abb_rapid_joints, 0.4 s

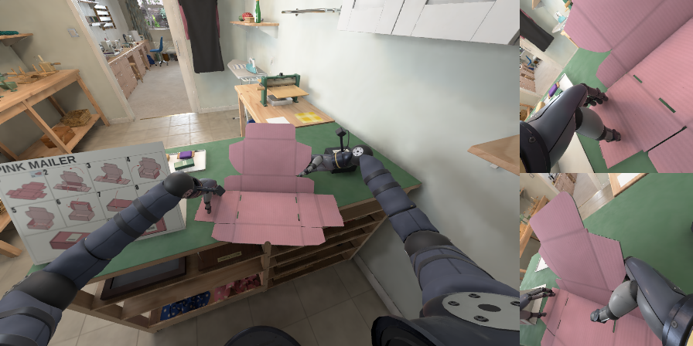R joints 31 45 -12 79 90 -69 41, 605 -297 89, -5 91 -40, 91 -13 -40, 86, tips 14 -4 124, 21 97 125, 4 97 125, -13 98 122, -28 97 106. L joints 53 27 -60 98 37 -74 36, 581 54 24, 0 0 -100, -92 39 0, 71, tips 15 -7 127, 21 -92 127, 4 -94 125, -13 -97 122, -27 -98 106. Torso joints 678. Base. Head -14 42. Camera 132 -21 546, 72 -18 -67, -24 -97 0
T_ROB_R: MoveAbsJ [30.9,44.8,-12.2,78.6,90.2,-69.1,40.8], vmax, fine, tool0;
T_ROB_R: g_MoveTo 85.7;
T_ROB_R: Set_thumb [14.4,-3.6,124.2];
T_ROB_R: Set_index [21.0,97.1,125.3];
T_ROB_R: Set_middle [3.9,97.1,125.4];
T_ROB_R: Set_ring [-12.8,97.8,121.7];
T_ROB_R: Set_little [-27.8,96.8,106.2];
T_ROB_L: MoveAbsJ [52.7,26.8,-59.6,98.3,36.6,-73.6,36.3], vmax, fine, tool0;
T_ROB_L: g_MoveTo 70.7;
T_ROB_L: Set_thumb [15.4,-7.4,127.0];
T_ROB_L: Set_index [21.0,-92.5,127.0];
T_ROB_L: Set_middle [4.2,-93.8,125.5];
T_ROB_L: Set_ring [-12.8,-97.2,121.8];
T_ROB_L: Set_little [-27.3,-97.6,105.6];
Set_torso [678.3];
Set_base [0.0,0.0,0.0];
Set_head [-13.9,42.0];

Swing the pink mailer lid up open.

T_ROB_R: MoveAbsJ [30.8,44.8,-12.2,78.6,90.1,-69.0,40.8], vmax, fine, tool0;
T_ROB_R: g_MoveTo 85.5;
T_ROB_R: Set_thumb [14.5,-3.5,124.2];
T_ROB_R: Set_index [21.0,96.6,124.9];
T_ROB_R: Set_middle [3.9,97.1,125.5];
T_ROB_R: Set_ring [-12.8,97.6,121.7];
T_ROB_R: Set_little [-27.8,97.6,106.3];
T_ROB_L: MoveAbsJ [53.0,29.6,-59.8,101.3,38.2,-74.1,33.2], vmax, fine, tool0;
T_ROB_L: g_MoveTo 77.8;
T_ROB_L: Set_thumb [15.2,0.8,124.9];
T_ROB_L: Set_index [21.0,-92.9,125.6];
T_ROB_L: Set_middle [4.2,-93.8,125.2];
T_ROB_L: Set_ring [-12.8,-93.4,121.8];
T_ROB_L: Set_little [-27.4,-95.3,106.4];
Set_head [-14.0,41.9];
